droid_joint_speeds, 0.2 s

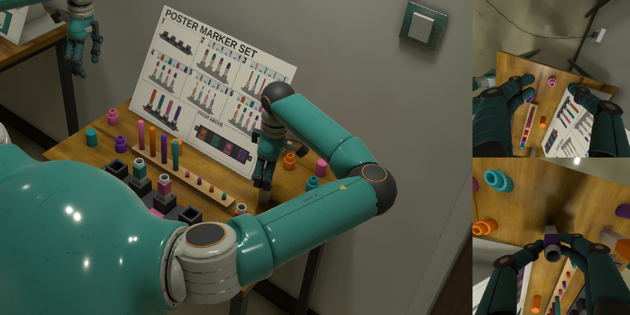R joints 108 61 -72 100 92 -89 -124, 531 -151 76, 1 0 -100, -99 -12 -1, 19, tips 0 -17 145, 12 18 146, -12 18 147. L joints 133 84 -102 83 -71 87 28, 566 384 172, 0 0 -100, 100 8 0, 51, tips 0 35 145, 12 -33 147, -12 -34 147. Torso joints 355. Base. Camera -436 -502 1069, 67 30 -67, 47 -88 7

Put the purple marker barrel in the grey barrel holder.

[0.14, 0.03, 0.10, 0.12, 0.14, -0.17, 0.22, 0.97, 0.000, 0.000, 0.000, 0.000, 0.000, 0.000, 0.000, 0.000, 0.000, 0.00, 0.00, 0.00, 0.00, 0.00, 0.00, 0.00, 0.59, 0.000, 0.000, 0.000, 0.000, 0.000, 0.000, 0.000, 0.000, 0.000, 0.000, 0.000, 0.000, 0.00]
